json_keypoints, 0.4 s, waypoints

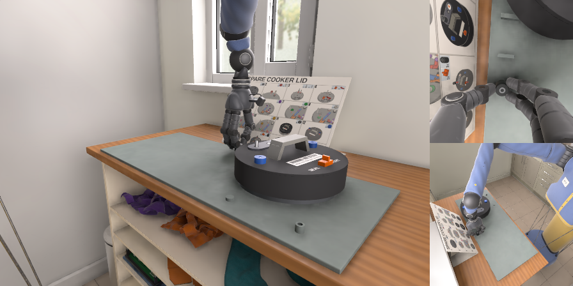R 813 18 39, -2 -1 -100, -94 -34 2, 19, tips 0 -22 176, 15 19 178, -15 19 178. Base. Camera 362 -701 278, 43 86 -27, 89 -45 -1
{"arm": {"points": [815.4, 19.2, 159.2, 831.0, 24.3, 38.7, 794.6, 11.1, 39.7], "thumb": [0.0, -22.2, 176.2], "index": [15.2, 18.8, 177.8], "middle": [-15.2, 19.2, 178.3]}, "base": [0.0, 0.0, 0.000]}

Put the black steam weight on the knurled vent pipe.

{"arm": {"points": [806.2, -6.7, 201.5, 816.2, -3.4, 81.4, 793.7, -11.6, 81.7], "thumb": [0.0, -16.5, 174.9], "index": [15.2, 15.7, 176.9], "middle": [-15.2, 13.3, 176.5]}, "base": [-0.2, 0.6, 0.000]}
